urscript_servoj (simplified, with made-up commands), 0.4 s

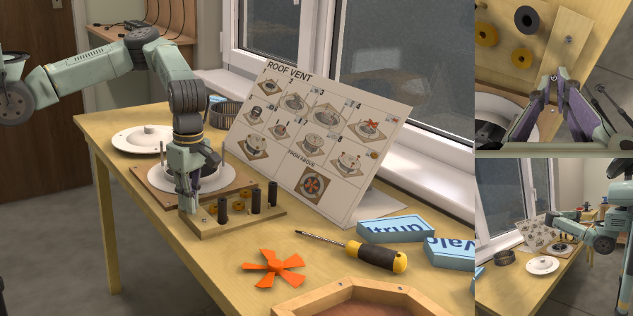R joints 0 106 92 104 75 84 -33, 525 -396 41, 0 0 -100, -94 -35 0, 9. Torso joints 581. Base. Camera 134 -1264 568, 46 79 -40, 86 -50 1
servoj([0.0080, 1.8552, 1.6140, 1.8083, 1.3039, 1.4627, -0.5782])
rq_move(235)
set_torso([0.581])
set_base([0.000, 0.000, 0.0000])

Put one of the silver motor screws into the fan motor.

servoj([-0.0109, 1.8887, 1.5805, 1.8014, 1.2633, 1.4881, -0.6199])
rq_move(255)
set_base([0.000, 0.000, -0.0001])
